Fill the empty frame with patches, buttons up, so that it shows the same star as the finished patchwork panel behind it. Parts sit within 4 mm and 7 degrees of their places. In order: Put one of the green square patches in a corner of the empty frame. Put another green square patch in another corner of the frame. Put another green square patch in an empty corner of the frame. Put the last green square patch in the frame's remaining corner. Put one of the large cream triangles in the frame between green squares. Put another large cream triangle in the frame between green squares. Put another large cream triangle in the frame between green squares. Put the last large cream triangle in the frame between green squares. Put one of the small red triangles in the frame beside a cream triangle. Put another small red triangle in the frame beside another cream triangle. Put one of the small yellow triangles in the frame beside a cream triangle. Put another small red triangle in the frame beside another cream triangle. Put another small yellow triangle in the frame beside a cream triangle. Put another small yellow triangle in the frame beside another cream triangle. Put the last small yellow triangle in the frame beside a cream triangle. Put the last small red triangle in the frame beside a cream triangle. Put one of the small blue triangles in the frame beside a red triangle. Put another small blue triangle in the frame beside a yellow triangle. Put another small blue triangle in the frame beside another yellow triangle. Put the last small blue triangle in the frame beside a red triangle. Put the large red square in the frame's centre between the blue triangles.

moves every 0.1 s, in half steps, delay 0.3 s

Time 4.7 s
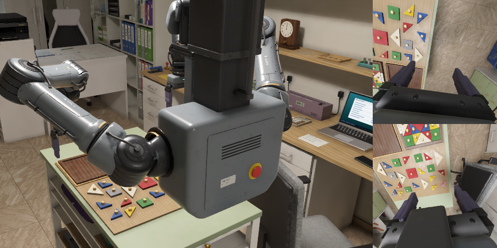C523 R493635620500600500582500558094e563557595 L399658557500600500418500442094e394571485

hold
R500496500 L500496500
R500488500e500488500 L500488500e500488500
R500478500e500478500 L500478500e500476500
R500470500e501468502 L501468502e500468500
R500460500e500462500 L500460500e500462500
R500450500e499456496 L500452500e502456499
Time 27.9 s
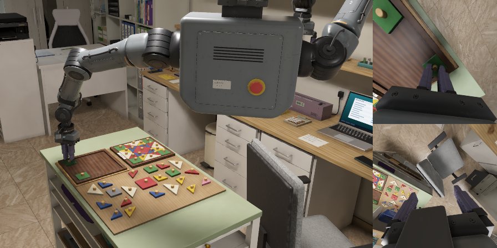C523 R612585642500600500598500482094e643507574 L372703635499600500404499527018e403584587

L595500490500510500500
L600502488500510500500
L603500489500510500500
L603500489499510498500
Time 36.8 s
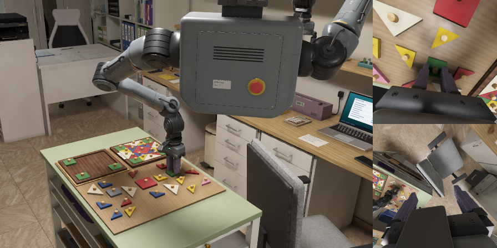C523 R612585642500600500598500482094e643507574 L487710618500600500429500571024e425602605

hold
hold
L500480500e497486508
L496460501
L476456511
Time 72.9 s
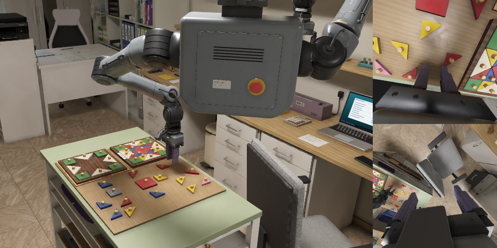C523 R612585642500600500598500482094e643507574 L492701624499600500440500580030e427598609

L545516489
L519508495500502500500
hold
L498500501
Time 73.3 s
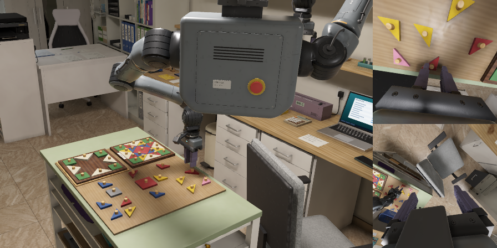C523 R612585642500600500598500482094e643507574 L507703620499600500442499582030e440605614

hold
L500514500
L498536501
L498540501500500500470
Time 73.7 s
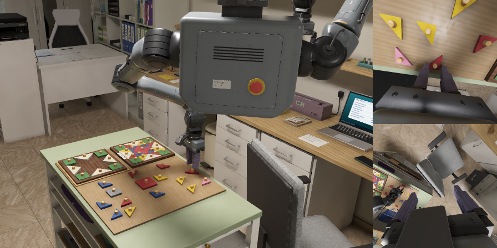C523 R612585642500600500598500482094e643507574 L508704620499600500443499582030e441605614

L500522500
hold
hold
hold
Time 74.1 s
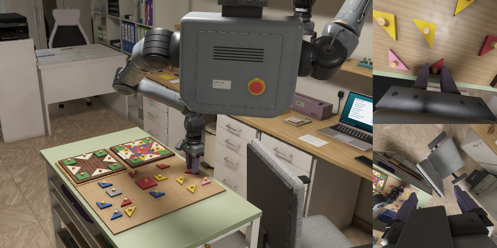C523 R612585642500600500598500482094e643507574 L508710620499600500442499582030e442608613

hold
hold
hold
hold
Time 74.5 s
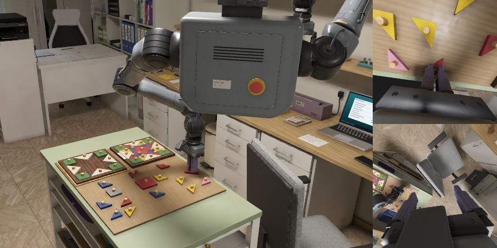C523 R612585642500600500598500482094e643507574 L508710620499600500443499582011e442608613

L500480500
L496462500
L475458501
L449464502e453464494
L423480501
L407494503
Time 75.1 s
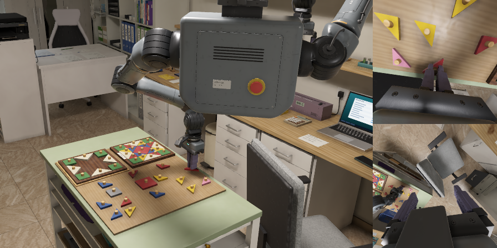C523 R612585642500600500598500482094e643507574 L506704620499600501443499582011e438605613

L399500500
L396500503
L394500504
L394500502
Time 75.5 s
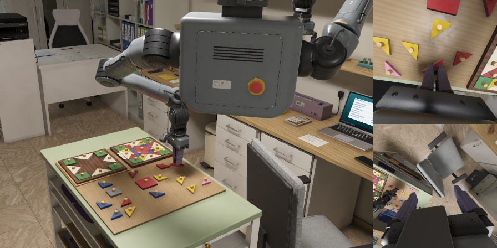C523 R612585642500600500598500482094e643507574 L486701621499600500443499582011e422597606

L394498502
L394498504
L394500504
L394500502
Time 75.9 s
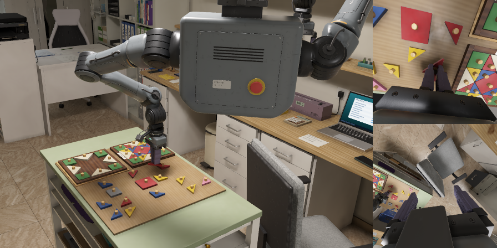C523 R612585642500600500598500482094e643507574 L462701621499600500443499582011e408588594

L394500502
L394500502
L398500502
L405500504
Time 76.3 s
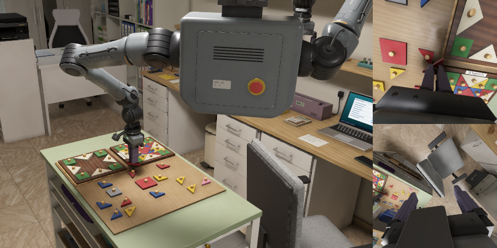C523 R612585642500600500598500482094e643507574 L438701622500600500443500582011e400580583

L420502503
L439506502
L466520500
L487530501
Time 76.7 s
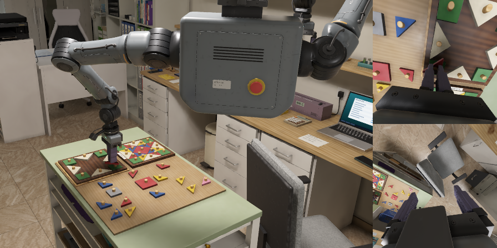C523 R612585642500600500598500482094e643507574 L417701623500600500443500582011e397575578

L500520500
hold
hold
L500500500
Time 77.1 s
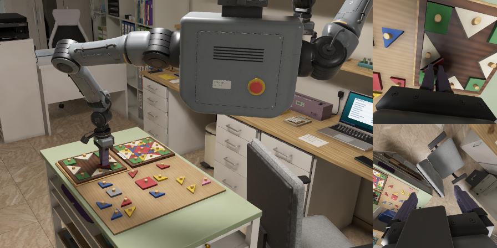C523 R612585642500600500598500482094e643507574 L413706623500600500443499582011e398577579

L500502500
L501510497500498500500
L503516497e506504515
L505514496e505502513
L506506498e502502506
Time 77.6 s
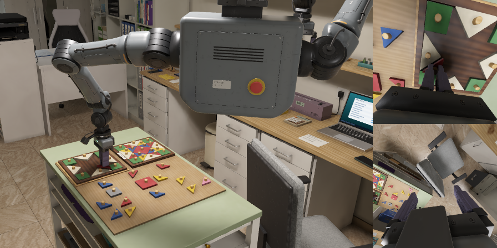C523 R612585642500600500598500482094e643507574 L413706623499600500442499581011e398578579

L503506492e501508497
L501506497e501508497
Le501502504
hold
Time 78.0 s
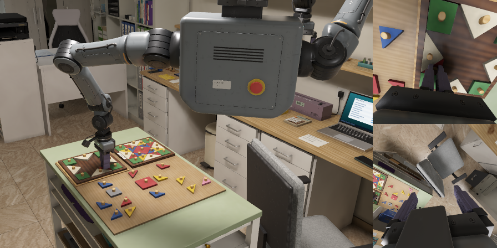C523 R612585642500600500598500482094e643506574 L414709622499600500442499581011e399578580

hold
hold
L500502500498500501510
L500502500498500501507
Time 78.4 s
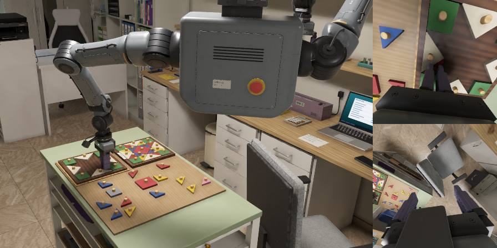C523 R612585642500600500598500482094e643507574 L414709622500600500442500581011e399578580

hold
hold
L500498500
L500480500
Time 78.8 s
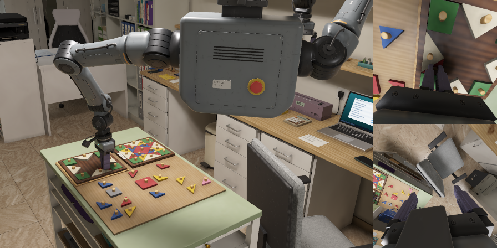C523 R612585642500600500598500482094e643507574 L414709622500600500442500581021e399579581

L504462500500502500500
L520462497500506500500
L543472490500510500512
L567486485500512500500
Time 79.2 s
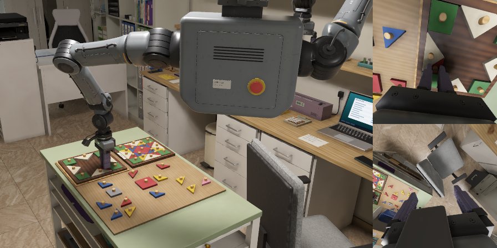C523 R612585642500600500598500482094e643507574 L414705622500600500442500582018e398576579

L581496482500512500500
L587500480500512500500
L583502481500512500500
L569510485500510500500
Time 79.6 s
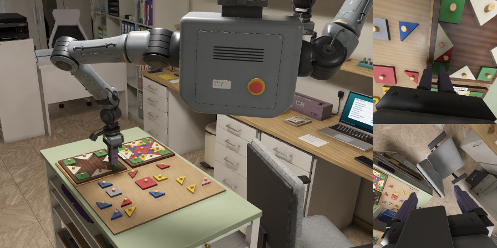C523 R612585642500600500598500482094e643507574 L428701619499600500450500586022e398576579

L553518486500508500500
L529514491499506498500
L510504498
hold
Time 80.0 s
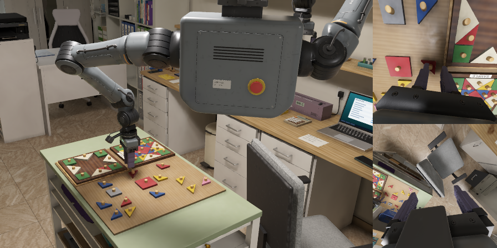C523 R612585642500600500598500482094e643507574 L443703615499600500457499590030e400580583

hold
L498524501
L498544501500500500470
L501534497
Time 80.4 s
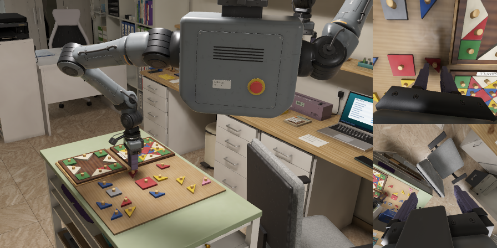C523 R612585642500600500598500482094e643507574 L445703615500600500458500591030e401581584

L500514500
hold
hold
hold
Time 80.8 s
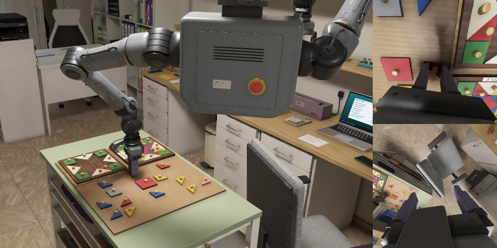C523 R612585642500600500598500482094e643507574 L444710615500600500458500591024e403585585

hold
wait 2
L500480500
L496460501
L482456513
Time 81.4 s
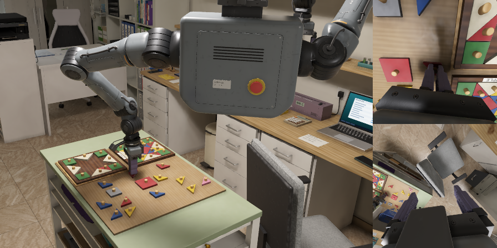C523 R612585642500600500598500482094e643507574 L444710615500600500458500591011e403585585

L468464527500498500500
L451480540500496500500
L439494549
L435500555500498500500
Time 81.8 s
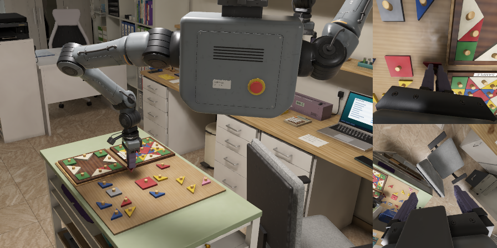C523 R612585642500600500598500482094e643507574 L441701618500600500457500590011e400580583

L433500555
L431500554501498502500
L430500557e510504520
L433500555500498500500e513504527
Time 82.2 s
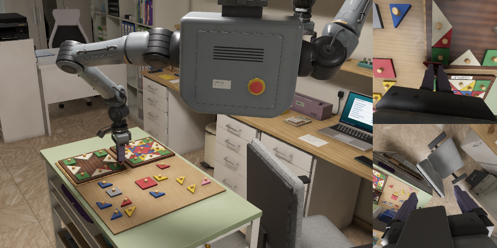C523 R612585642500600500598500482094e643507574 L426701629500600500455500590011e400579583

L438498551500496500500
L447502541
L460508530
L479520519
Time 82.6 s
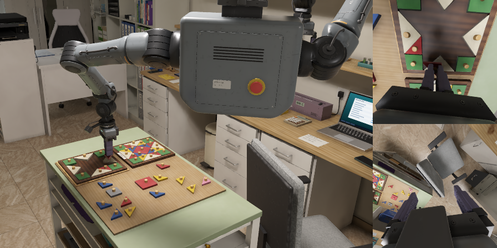C523 R612585642500600500598500482094e643507574 L411701641500600500453500589011e403580588

L492528507
L498520501
hold
hold
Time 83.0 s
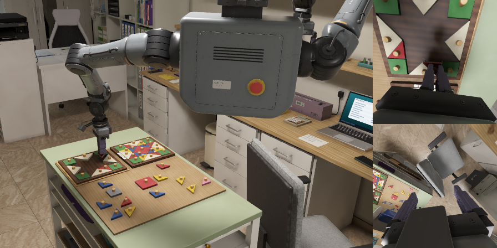C523 R612585642500600500598500482094e643507574 L406705646500600500453500588011e406584592

hold
L503510501500498500500
L501518502500496500500
L504516505
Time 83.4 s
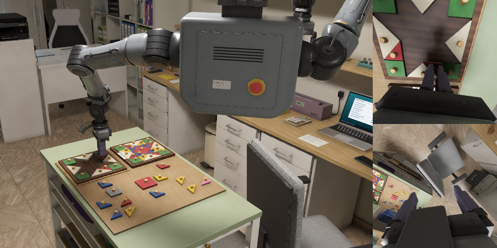C523 R612585642500600500598500482094e643507574 L406705646500600500453500588011e406584592

L502508506
L502504506
L501504502
hold
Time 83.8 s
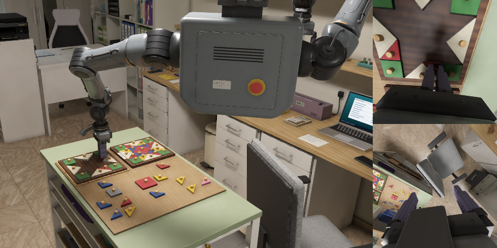C523 R612585642500600500598500482094e643507574 L406708647500600500452500588011e408586594

hold
L500502500500500500510
L500502500500500500507
hold
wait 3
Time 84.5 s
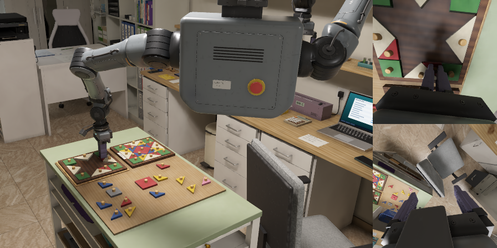C523 R612585642500600500598500482094e643507574 L406709647500600500452500588011e408587594

L500490500
L500470500
L511460494
L530466484
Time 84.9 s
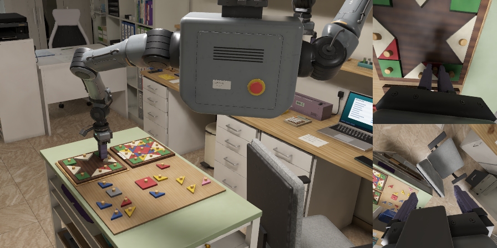C523 R612585642500600500598500482094e643507574 L406708647500600500452500588018e408586594

L554480473500502500512
L572492464
L582498458500502500500
L586500457
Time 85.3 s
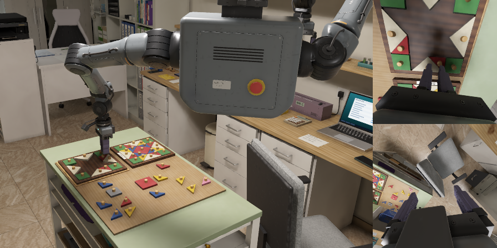C523 R612585642500600500598500482094e643507574 L413701644500600500452500588018e404581590

L588502456500502500500
L588502456
L590500455497502499500e509508512
L590500455e513512518
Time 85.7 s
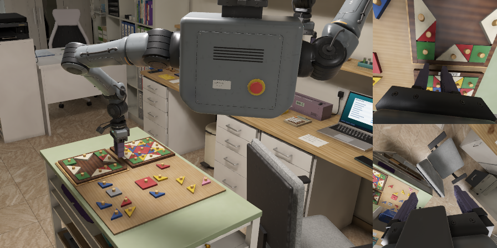C523 R612585642500600500598500482094e643507574 L432701634499600501453499589030e403581588

L591500457500502500500e514514520
L587502454e519522521
L589500458500502500500
L590502455
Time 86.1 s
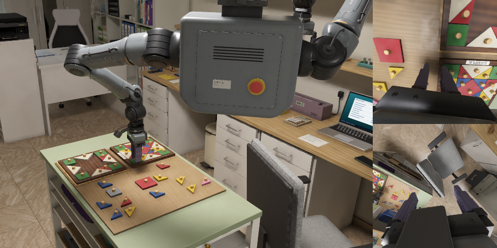C523 R612585642500600500598500482094e643507574 L452701624499600500455500589030e405584591

L590502455499502498500
L588500456
L587500459500502500500
L585500459e554540540
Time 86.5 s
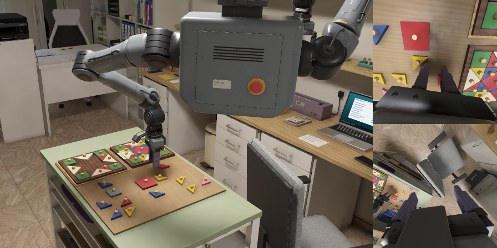C523 R612585642500600500598500482094e643507574 L472701614500600500456500590030e411591597

L576506463500502500500e554536535
L560514471
L539516479
L516508492
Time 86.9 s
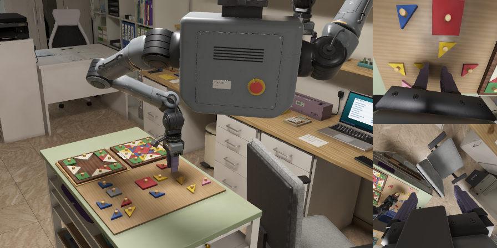C523 R612585642500600500598500482094e643507574 L490701605500600500457500590030e423600604

hold
hold
hold
L500524500
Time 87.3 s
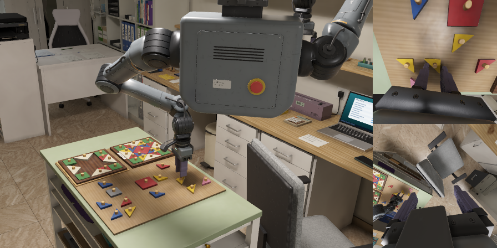C523 R612585642500600500598500482094e643507574 L495703602499600500457500590030e427604606

L500546500500500500470
L499534498
L500512500
hold
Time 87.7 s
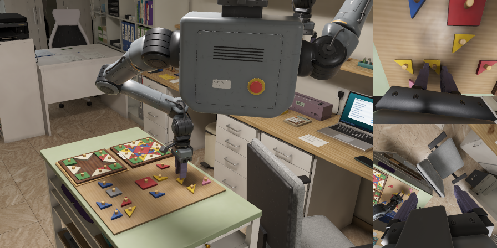C523 R612585642500600500598500482094e643507574 L496709602499600500457500590030e428606605

hold
hold
hold
hold
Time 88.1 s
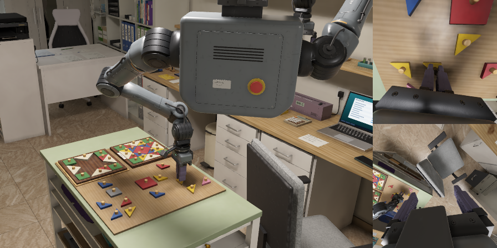C523 R612585642500600500598500482094e643507574 L496710602499600500457500590011e428607605

hold
L500480500
L496460500
L474458504
L449466506
L424480508
L407494509
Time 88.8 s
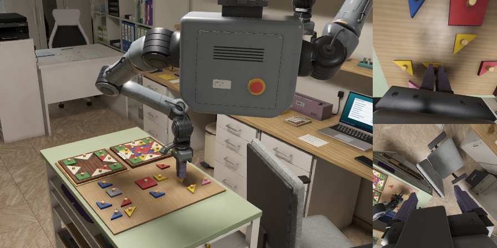C523 R612585642500600500598500482094e643507574 L495704603500600500457500590011e425603604

L399500510500498500500
L395500512e440442448
L394500513
L394498513
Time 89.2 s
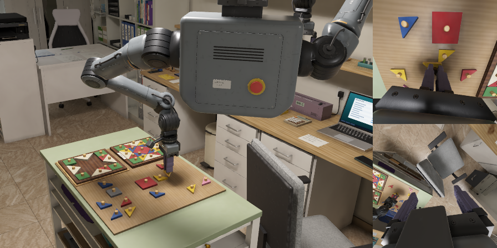C523 R612585642500600500598500482094e643507574 L477701604499600500457500590011e410592594

L393500511
L394500513
L394500513500498500500
L394500513
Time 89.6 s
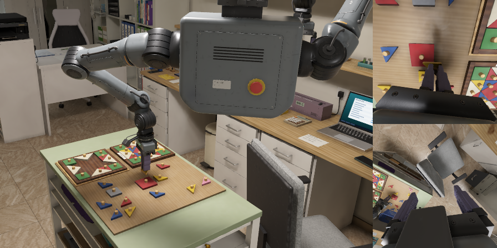C523 R612585642500600500598500482094e643507574 L453701607499600500456500590011e400581582

L394498513
L395498512
L397500511
L404500511
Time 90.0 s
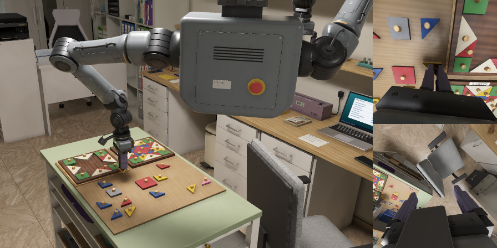C523 R612585642500600500598500482094e643507574 L429701610500600500456500590011e396573574

L420502509500498500500
L438508506
L465520505
L487528501
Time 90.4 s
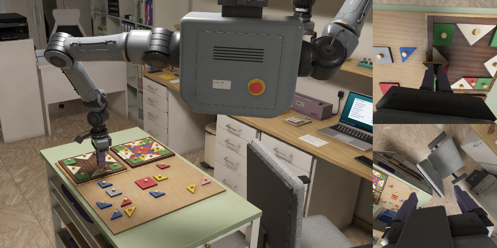C523 R612585642500600500598500482094e643507574 L407701613500600500455500590011e395570571

L500520500
hold
hold
hold
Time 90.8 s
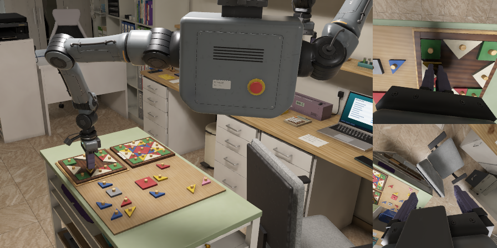C523 R612585642500600500598500482094e643507574 L400705613500600500455500589011e395573573

L501510497500502500500
L500518496
L500516494500502500500
L500508494
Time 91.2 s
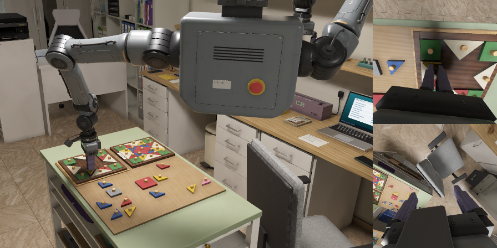C523 R612585642500600500598500482094e643507574 L400706613500600500455500589011e396573573

L499504496
L500504500
hold
hold
